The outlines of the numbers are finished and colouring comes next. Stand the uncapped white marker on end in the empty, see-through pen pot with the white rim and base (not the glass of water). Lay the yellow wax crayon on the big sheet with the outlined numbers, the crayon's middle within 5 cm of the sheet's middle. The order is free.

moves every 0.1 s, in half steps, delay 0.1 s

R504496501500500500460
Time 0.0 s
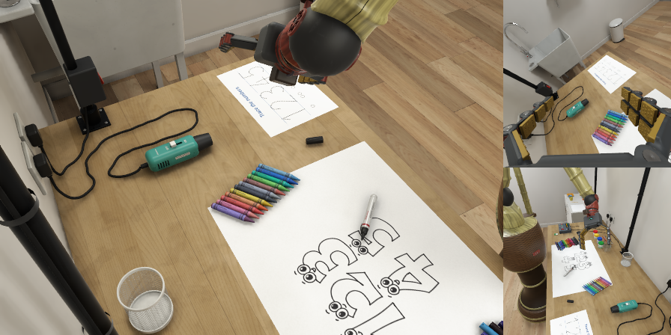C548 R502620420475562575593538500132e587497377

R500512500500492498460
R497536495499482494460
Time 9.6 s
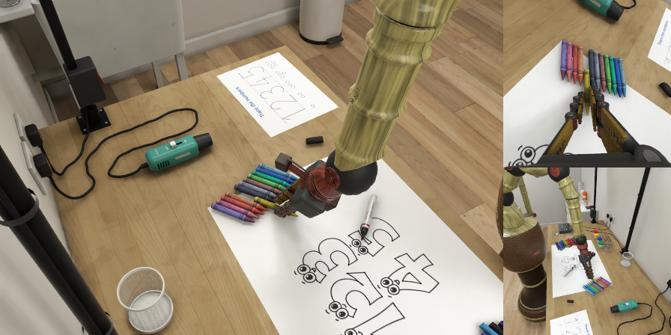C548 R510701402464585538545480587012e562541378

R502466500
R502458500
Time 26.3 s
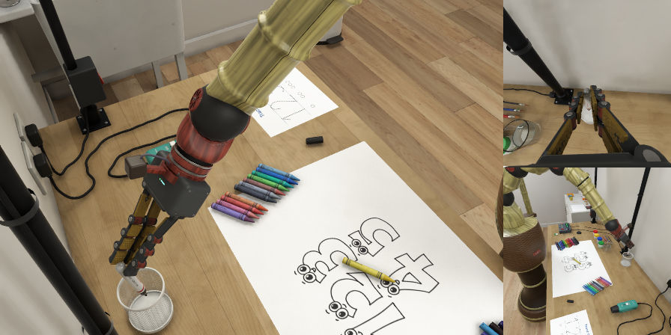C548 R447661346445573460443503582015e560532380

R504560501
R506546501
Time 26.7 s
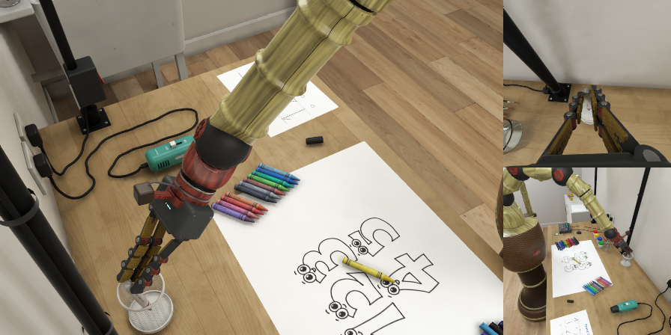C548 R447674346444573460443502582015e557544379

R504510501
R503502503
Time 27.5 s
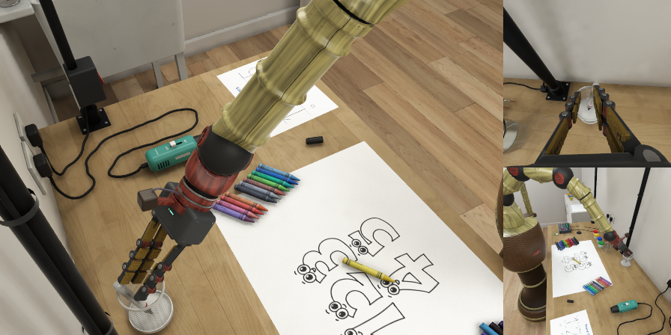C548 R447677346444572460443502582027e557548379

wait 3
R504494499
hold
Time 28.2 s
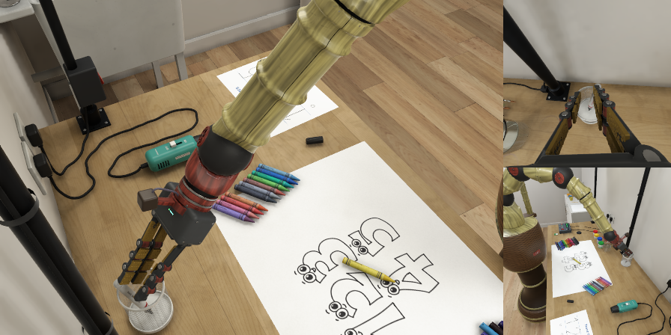C548 R447676346444572460443502582027e557547379

R504488501
R504478501
R504462501
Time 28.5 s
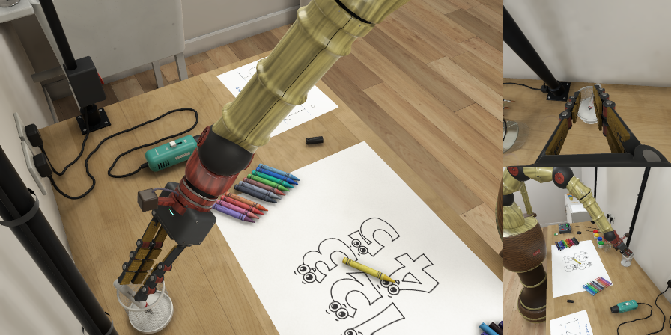C548 R447676346444572460443502582027e557547379

R506452501
R504440501
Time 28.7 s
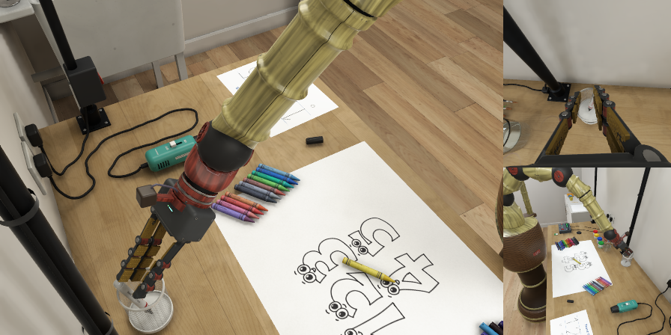C548 R447673346444572460443502582027e557544379

R505434503500500500512
R514430510
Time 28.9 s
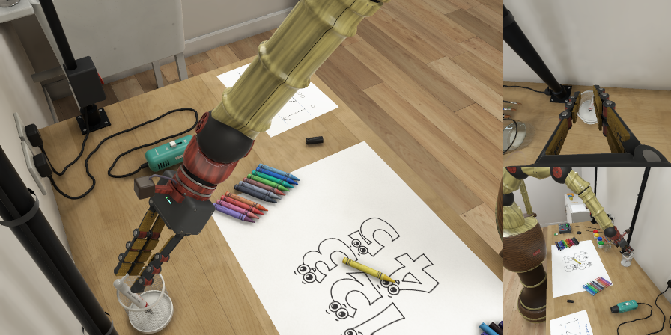C548 R447668346443572460444502583027e559540379

R527428517500500500520
R539432526
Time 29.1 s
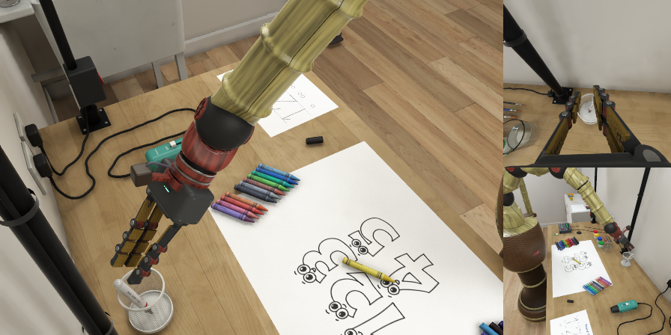C548 R448661347443572460444502583027e560534380

R548444530
R542462529
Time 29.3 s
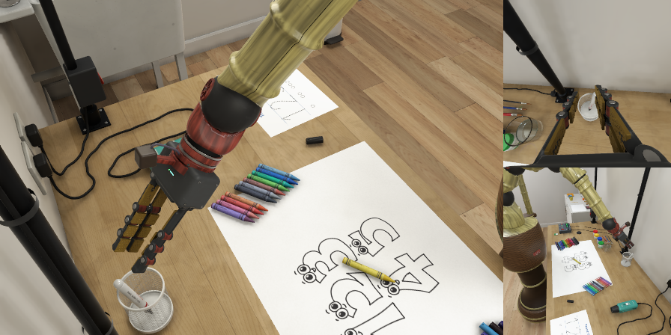C548 R451654349443572460444501583039e564527381

R532476522
R518490510
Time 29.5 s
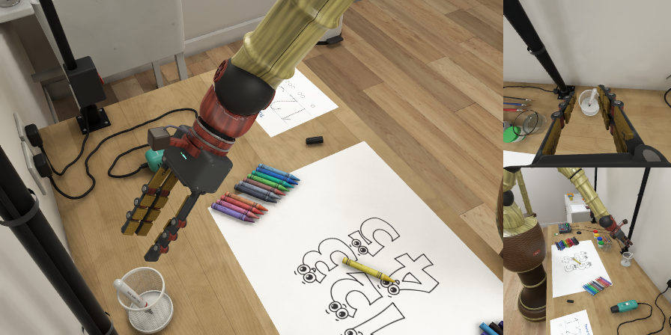C548 R456650352443572460444501583047e567523383

hold
R502496500
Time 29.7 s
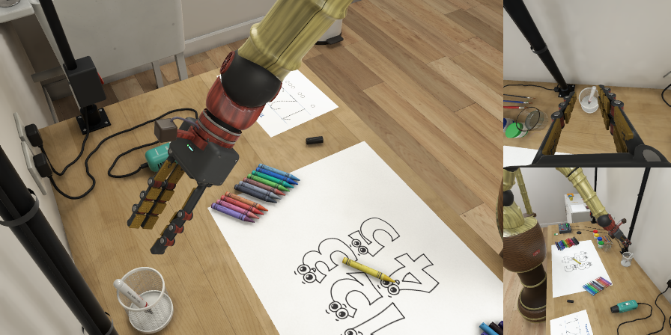C548 R458649353443572460444502583047e569521383

hold
hold
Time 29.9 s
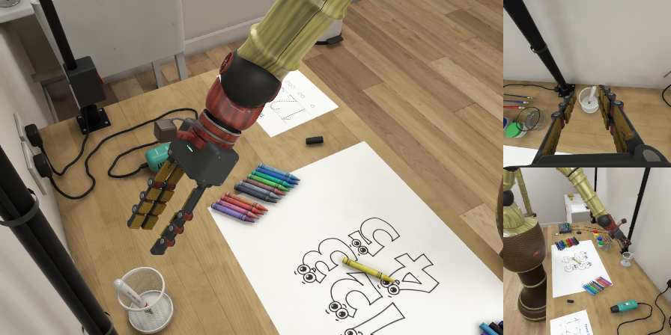C548 R457649353443572460444502583047e568521383

hold
hold
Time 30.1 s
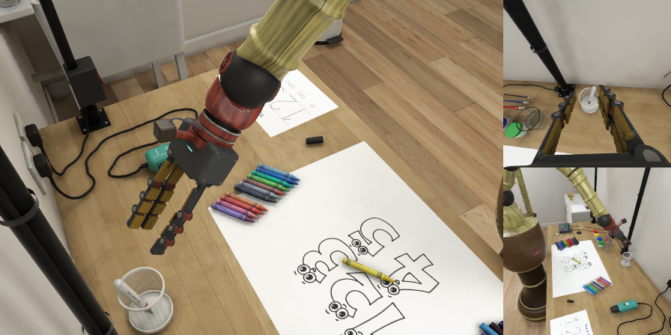C548 R457649353443572460444502583047e568521384

hold
hold
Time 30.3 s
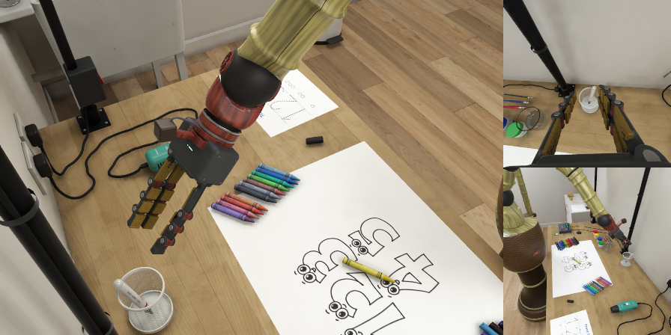C548 R458649353443572460444502583047e568521384

hold
hold
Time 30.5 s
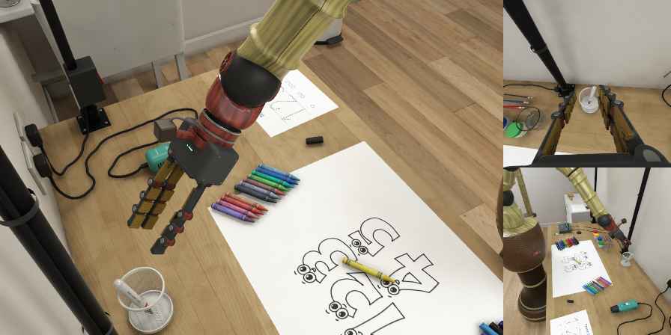C548 R457649353443572460444502583047e568521384

hold
hold
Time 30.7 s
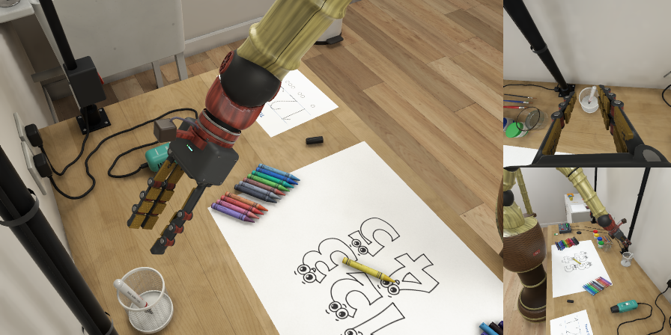C548 R457649353443572460444502583047e568521384

hold
hold
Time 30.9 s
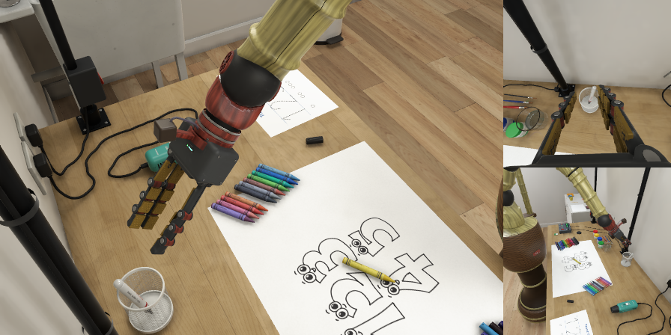C548 R457649353443572460444502583047e568521384

done
